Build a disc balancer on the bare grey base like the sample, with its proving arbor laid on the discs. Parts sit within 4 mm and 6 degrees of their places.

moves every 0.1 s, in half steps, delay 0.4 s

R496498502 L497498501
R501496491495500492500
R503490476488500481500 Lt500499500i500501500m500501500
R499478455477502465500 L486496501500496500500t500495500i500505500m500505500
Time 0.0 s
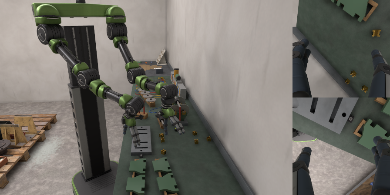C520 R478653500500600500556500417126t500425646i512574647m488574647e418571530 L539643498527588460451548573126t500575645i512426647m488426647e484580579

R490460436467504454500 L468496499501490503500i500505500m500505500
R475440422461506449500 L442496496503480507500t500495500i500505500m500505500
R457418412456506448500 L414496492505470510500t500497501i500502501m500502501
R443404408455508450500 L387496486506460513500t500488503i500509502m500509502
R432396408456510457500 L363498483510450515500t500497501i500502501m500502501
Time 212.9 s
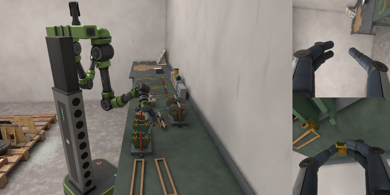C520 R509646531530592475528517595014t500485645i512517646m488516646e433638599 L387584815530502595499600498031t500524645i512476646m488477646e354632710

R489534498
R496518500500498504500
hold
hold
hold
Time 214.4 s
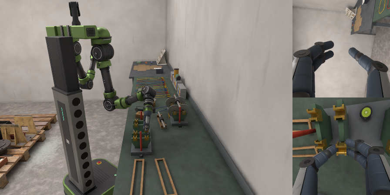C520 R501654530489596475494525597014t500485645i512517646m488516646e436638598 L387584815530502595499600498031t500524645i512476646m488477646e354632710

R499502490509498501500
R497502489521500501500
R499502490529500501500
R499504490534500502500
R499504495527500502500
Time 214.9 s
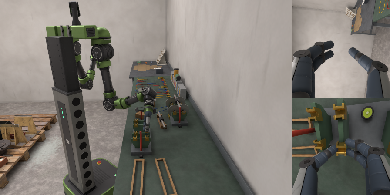C520 R501656530488595472492527596014t500485645i512517646m488516646e435638599 L387584815530502595499600498031t500524645i512476646m488477646e354632710

R498500496
R498498499505500499500
hold
hold
R497510498
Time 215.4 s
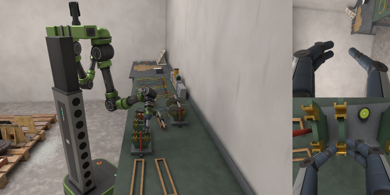C520 R501657528487599490492508599014t500485645i512517646m488516646e440637594 L387584815530502595499600498031t500524645i512476646m488477646e354632710

R497518498t500511496i500490497m500490497
R498520499t500504499i500497499m500497499
R498510499t500499500i500501500m500501500
Rt500498500i500502500m500502500
Rt500497500i500503500m500503500
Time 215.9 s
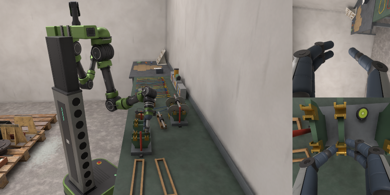C520 R501657528487599493492506599014t500485645i512517646m488516646e441637594 L387584815530502595499600498031t500524645i512476646m488477646e354632710

Rt500496500i500504500m500504500
Rt500493500i500505500m500505500
Rt500495500i500503500
hold
hold
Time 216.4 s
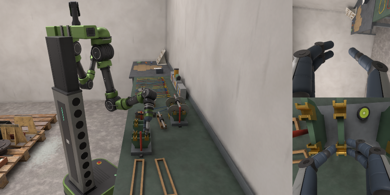C520 R501659528487599493492506599020t500481645i512520646m488519646e440637594 L387584815530502595499600498031t500524645i512476646m488477646e354632710

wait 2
R500478500 L487516495499508509500t500509500i500491500m500491500
R504458505499502497500 L476538490497520521500t500517500i500483500m500483500
R527444525501506482500 L458570484495534536500t500524500i500476500m500475500
R553446552504510465500 L444594480492546549500t500527500i500473500m500472500
R578452580509514450500 L432614478491558562500t500526500i500474500m500473500
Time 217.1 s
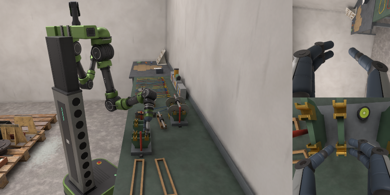C520 R501659528487599493492506599030t500476645i512523646m488523646e440637594 L387584815530502595499600498031t500524645i512476646m488477646e354632710

R593456598513516440500 L426628476489564568500
R598456608517516436500 L424636475489568573500
R598454612521516438500 L425638474488570574500
R594448615526516441500 L425636474487570576500
R589444616529514443500 L426636472487570576500
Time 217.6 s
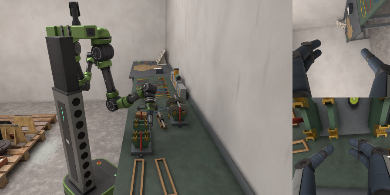C520 R511649537507600495499505600030t500476645i512523646m488523646e441637595 L378602811553519583467594499100t500559646i512442647m488441647e346635704

R582440619533514445500 L428636473487570576500i500499500
R576436622535512449500 L428638473490570575500
R568432624539512451500 L430638472490570575500
R562430626541510455500 L430638472490570575500
R557428627545508457500 L433638472489570577500
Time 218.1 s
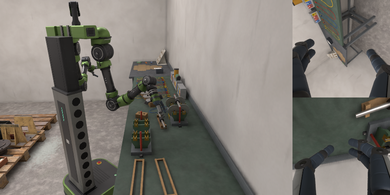C520 R531640559546589505509490599030t500476645i512523646m488523646e440637598 L364629806566554552430569518111t500565646i512437647m488436647e343635703

R551424629547508461500 L433638472490568575500
R544422629549508464500 L439630473490564571500
R538422630552508468500 L445616474490558564500
R532420633557506471500 L457592479492546551500
R526420635559506475500 L468566483496534537500
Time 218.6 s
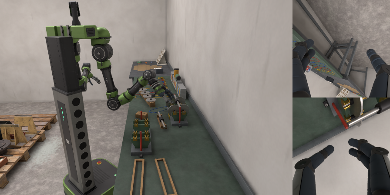C520 R547625586574564520509461592030t500476645i512523646m488523646e441637601 L349659801544588516421529554112t500565646i512436647m488436647e343635701

R519420635563506480500 L480538490498520522500
R514422637565506485500
R507422640569504490500
R505426640570504496500
R500432633569504502500
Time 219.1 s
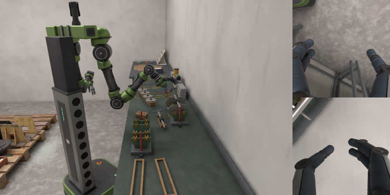C520 R557606618589531535500425567030t500476645i512523646m488523646e447636605 L336684795503600500444502583112t500565646i512436647m488436647e344637695

R497442622564504506500
R494456596553504509500
R495468571540502508500
R495482539522502506500
R498492515510500503500
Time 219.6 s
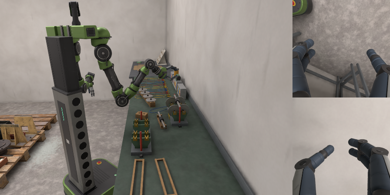C520 R559591645591508540497404528030t500476645i512523646m488523646e453634611 L336685795500600500446500584112t500565646i512436647m488436647e344637694

hold
R499498497
hold
hold
hold
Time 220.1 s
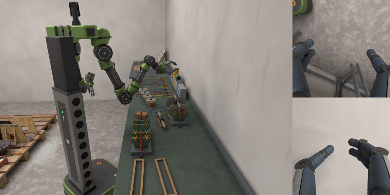C520 R558585660592502539502400501030t500476645i512523646m488523646e457632616 L336685795500600500446500584112t500565646i512436647m488436647e344637694

L499500497
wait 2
R499496497 L501496498
R499488497e500488500 L501488498e500488500
R499472497e498474499 L499474497e500474500
R498456499e498458499 L498456499e500456500
R497442498e502448501 L498442499e499448502
R497434498e507442504 L498434499e501446503
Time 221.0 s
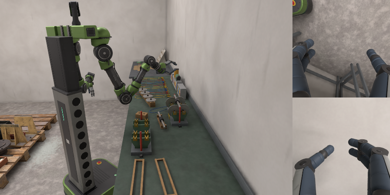C520 R558585660592502539502400501030t500476645i512523646m488523646e457632617 L336685795500600500446500584112t500565646i512436647m488436647e344637694

R499434497e509442505 L498434499e501446503
R501440498e505444503 L499440497e501446503
R501446498e500446500 L499444497e499446502
R499446497e498446499 L499446497e500446500
R498446496e498446499 L498446499e499446502
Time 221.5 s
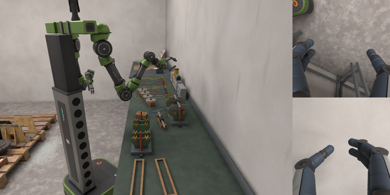C520 R558576660592502539502400501030t500476645i512523646m488523646e457624617 L336677795500600500446500584112t500565646i512436647m488436647e344629694

R498446496e498448499 L498446499e501446503
R497446498e498448499 L498446499e501446503
R498446499e498448499 L499446497e499446502
R498446499e500446500 L501446498e500446500
R499446497e500446500 L499446497e500446500
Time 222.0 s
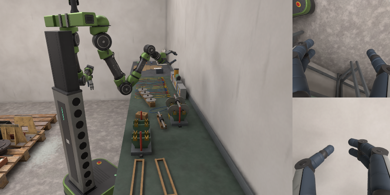C520 R558563660592502539502400501030t500476645i512523646m488523646e458612617 L336664795500600500446500584112t500565646i512436647m488436647e344617694

R499450497e497448498 L498450499e499446502
R499460497e489452496 L498460499e500448500
R499476497 L498476499
hold
L499496497
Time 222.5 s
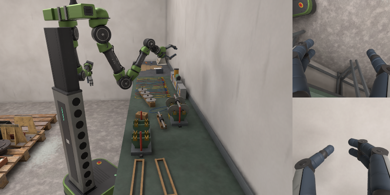C520 R558551660592502539502400501030t500476645i512523646m488523646e458598617 L336652795500600500446500584112t500565646i512436647m488436647e344604694

hold
hold
hold
hold
B500500498
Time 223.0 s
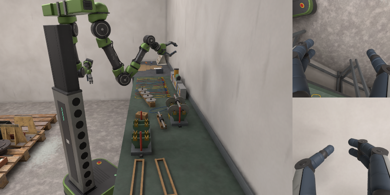C520 R558547660592502539502400501030t500476645i512523646m488523646e457595616 L336648795500600500446500584112t500565646i512436647m488436647e344599694

B499500492
B498500483
B497501474
B497501466
L499498497 B496501459
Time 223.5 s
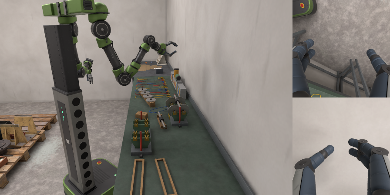C520 R558547659592502539502400501030t500476645i512523646m488523646e457595616 L336648795500600500446500584112t500565646i512436647m488436647e344599694

B495501452
B494501445
B494501438
B494502432
B493502427
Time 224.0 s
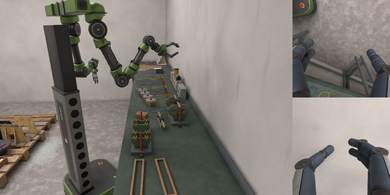C520 R560547637596502528502400501030t500476645i512523646m488523646e454595607 L354648797500600500456500590112t500565646i512436647m488436647e350599696

B492502423
B492502419
B492502416
B492502414
B491502412
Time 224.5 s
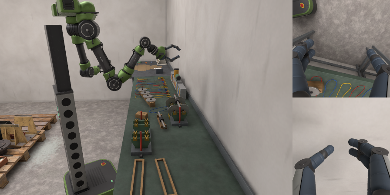C520 R554547591600502505502400500030t500476645i512523646m488523646e445595588 L392648795500600500478500597112t500565646i512436647m488436647e363599697

B491503411
B491503411
B491502413
B491502414
B492502417
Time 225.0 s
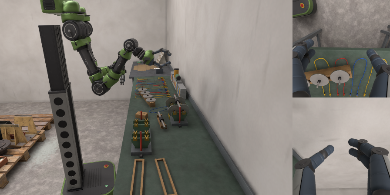C520 R532547535597502475502400500030t500476645i512523646m488523646e427595565 L438648778500600500508500600112t500565646i512436647m488436647e381599694

B493502420
B493502424
B493502428
B493502433
B494501440
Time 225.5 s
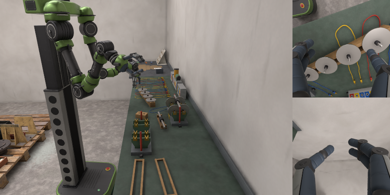C520 R488547485583502444502400499030t500476645i512523646m488523646e397595547 L480648746500600500540500591112t500565646i512436647m488436647e400599684

B494501447
B495501454
B496501460
B497501468
B498501477
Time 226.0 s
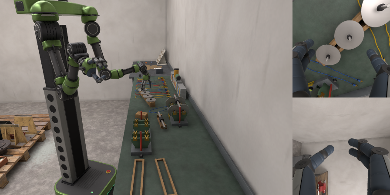C520 R450547461568502427502400498030t500476645i512523646m488523646e375595541 L502648716500600500560500580112t500565646i512436647m488436647e410599674

B499500485
hold
hold
hold
hold
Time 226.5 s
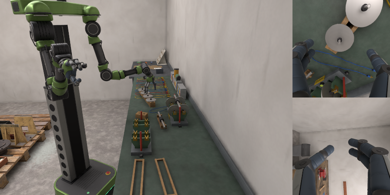C520 R432547453560502420502400498030t500476645i512523646m488523646e366595541 L509648702500600500568500573112t500565646i512436647m488436647e413599669

L497516501
L497534501
L496562500
L497578498499500497500
L497586498
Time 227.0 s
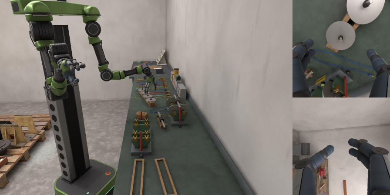C520 R431547452560502420502400498030t500476645i512523646m488523646e365595541 L510648701500600500568500573112t500565646i512436647m488436647e414599669

L497580498
L497564501
L497548501
L497528501
hold
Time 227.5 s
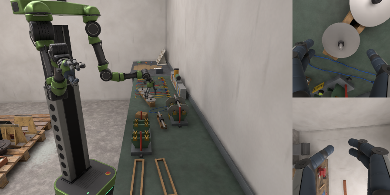C520 R431547452560502420502400498030t500476645i512523646m488523646e365595541 L509664700500600500568500573112t500565646i512436647m488436647e413599668

hold
Lt500496500i500504500m500504500
Lt500489500i500512500m500511500
Lt500494500i500503500m500503500
Lt500492501i500506501m500506501
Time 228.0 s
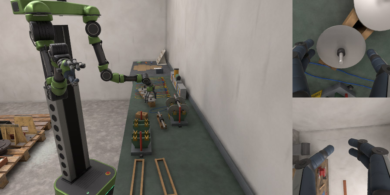C520 R431547452560502420502400498030t500476645i512523646m488523646e365595541 L509670700501600500568500573112t500565646i512436647m488436647e414599669

Lt500481501i500514501m500514501
Lt500468498i500525500m500525500
L498496499t500468497i500526500m500525500
L498482499t500467496i500527499m500526499
L498464499
L499438502i500528499
L499424502t500469497i500527499
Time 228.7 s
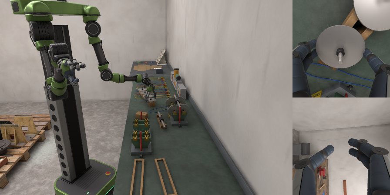C520 R431547452560502420502400498030t500476645i512523646m488523646e365595541 L509670700501600500568500573092t500554646i512444647m488445647e414599669

L497422501
L497436501t500471498i500525499m500524499
L497460501t500472498
Li500524499m500523499
Lt500473499i500524500m500523500
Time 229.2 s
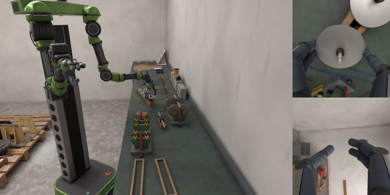C520 R431547452560502420502400498030t500476645i512523646m488523646e365595541 L509661700501600500568500573092t500554646i512444647m488445647e413599668

L498494499t500474499i500523500m500522500
Lt500475499i500522500m500521500
R498500503t500503500i500496500m500497500 L498494496499502497500
R504502516497494505500t500503499i500497499m500498499 L497490482493504491500t500476499i500521500m500520500
R514508539491486511500t500512496i500491497m500491497 L499482462484506484500
R528514566484476519500t500501500i500499500m500499500 L501470433472510474500
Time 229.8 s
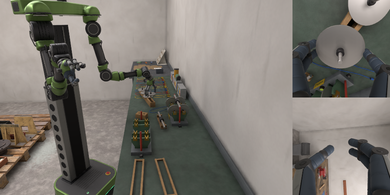C520 R431547452560502420502400498030t500476645i512523646m488523646e365595541 L509655700501600500568500573092t500554646i512444647m488445647e412599668

R541520592480468525500t500510497i500492498m500493498 L502462408460514466500
R553524614476460532500t500496502i500502502m500501502 L502456384449518460500
R559530627473456537500t500505499i500496500m500497500 L504452369441520458500
R564534634470452538500t500495503i500504502m500503502 L506448361436520459500
R565536637470452538500 L508448358434518463500
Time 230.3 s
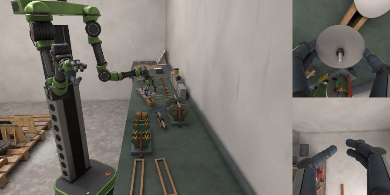C520 R435549460566503425509400504018t500483644i512518645m488518645e364596546 L510652693510599489571500570092t500554646i512444647m488445647e406600667

R565538637470452538500 L509448356432516466500
R566536635470452538500 L509448356430514470500
R566538635470452538500t500499500 L509450356427514475500
R567538633470452538500 L509450356426514479500
R566540635470452538500 L510452355428514485500
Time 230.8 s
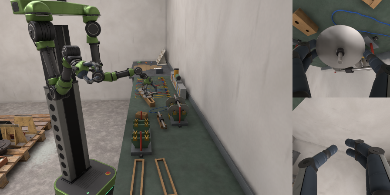C520 R448555484584510446528408527018t500482645i512517646m488518646e362598554 L511644667530582451580506559092t500554646i512444647m488445647e396601664

R567540633470452538500 L511452357427512489500
R567540633472452539500 L510454366433510495500
R567542633472452539500 L509458380440508499500
R566544635472452539500 L506468404452508502500
R566544635470452538500 L503476429464506502500
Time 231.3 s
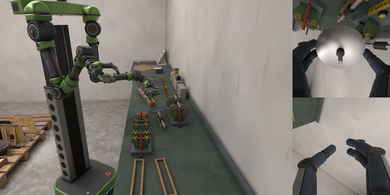C520 R465565516593529476537429560022t500480646i512519647m488519647e364599561 L514632632534537413588520543092t500554645i512444647m488445647e394601664

R566544635470452538500 L501484459478504501500t500477499i500520500m500519500
R568546636470452538500
R566548635472452539500 L499494495497500501500m500518500
R567548633473454537500 Li500519500
R568550632473454537500
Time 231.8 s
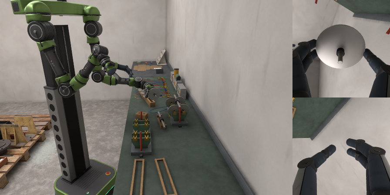C520 R478574542586550497531452582022t500480646i512519647m488519647e373596565 L516625611529504404590532529092t500554645i512444647m488445647e398601665

R568550632471454536500 Lt500478500i500517501m500516501
R567552633471454536500 Lt500479500
R565552632471454536500 Lm500515500
R561550623475458534500 L496496500t500478500m500516500
R554544609477462531500 Li500518500m500517500
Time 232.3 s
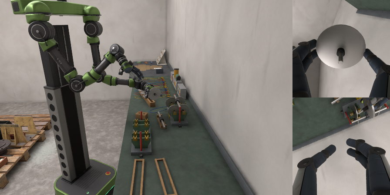C520 R493585571567574511510477597022t500480646i512519647m488519647e388590573 L516624609529500404590534527092t500555645i512445647m488445647e399601665

R542536586484470523500
R528526561488478516500
R514514534493486508500
hold
R499500502500498500500 Lt500479500i500517501m500515501
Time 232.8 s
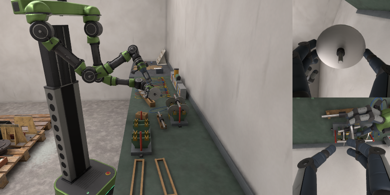C520 R508597598541591511481496598022t500480646i512519647m488519647e404577586 L516624609529500404590534527093t500555645i512444647m488445647e399601665

R497498498
hold
hold
hold
R495498497 L497496498
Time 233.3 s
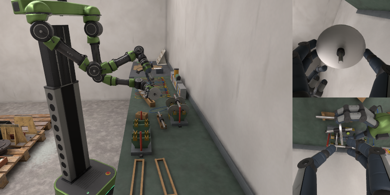C520 R512600606532594510471500596022t500480646i512519647m488519647e410571590 L516624609529500404590534527093t500555645i512445647m488445647e399601665

L495494497t500478500m500517501
hold
hold
hold
hold
R499510502 Lt500477499i500518500m500517500
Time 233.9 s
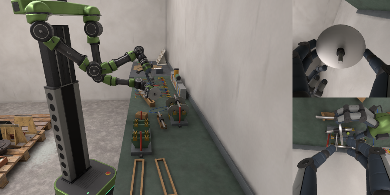C520 R512601606532594510471500596022t500480646i512519647m488519647e410571590 L516624609529500404590534527093t500555645i512444647m488445647e399601665

R501526503498498499500
R506544506
R509554505498498499500
R510552506 Lt500479500i500517500m500516500
R510542503 Lt500480501i500516501m500515501
R505524503 Lt500481501i500515501m500514501
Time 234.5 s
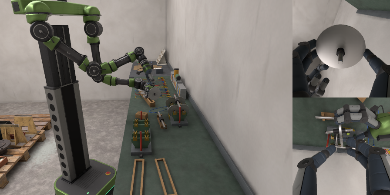C520 R513604606532594510471500596022t500480646i512519647m488519647e409571590 L516624609529500404590534527092t500554645i512444647m488445647e399601665

R500510500 Lt500482501
Lt500480500i500516501m500515501
Rt500505500i500495500m500496500 Lt500477499i500518500m500517500
Rm500495500 Lt500475499i500519500m500518500
Rt500506500i500494500m500495500
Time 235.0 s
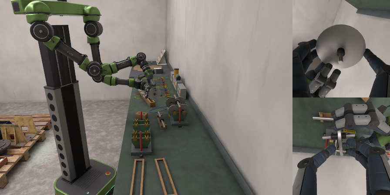C520 R515612607532594509470501596022t500480646i512519647m488519647e410571591 L516624609529500404590534527093t500555645i512444647m488445647e399601665

Rt500506500i500494500m500495500 Lt500477500i500518501m500517501
Rt500506500i500494500m500495500 Lt500478500m500516501
Rt500506500i500494500m500495500 Lt500479500i500517501
Rt500506500i500494500m500495500
Rt500501500i500499500m500495500 Lt500478500
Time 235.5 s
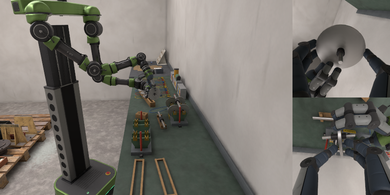C520 R515613607532594510470501595010t500486646i512513647m488514647e410571591 L516624609529500404590534527092t500554645i512444647m488445647e399601665

Rt500507497i500494497m500496498
Rt500517491i500486493m500488494
Rt500527483i500478488m500481489
Rt500529482i500477488m500479489
Ri500477488m500479489 Lt500483501i500514501m500513501
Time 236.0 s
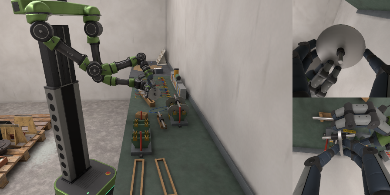C520 R515613607532594510470501595003t500490647i512510648m488509647e410571591 L516624609529500404590534527093t500554645i512444647m488445647e399601665

Rt500527483 Lt500494500i500505500m500504500
Lt500501500i500499500m500499500
Lt500502500i500498500m500498500
Lt500503500i500497500m500497500
Lt500504500i500496500m500496500
L496500500t500508500i500494500m500495500
Lt500506500i500496500m500496500
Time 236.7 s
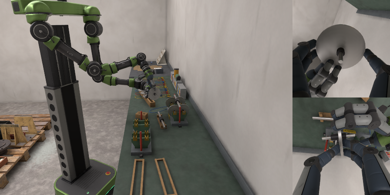C520 R515613607532594510470501595000t500492645i512509647m488509646e410571591 L516623609529500404590534527095t500556645i512443647m488444647e399601665

Li500498500
hold
Lm500499500
hold
hold
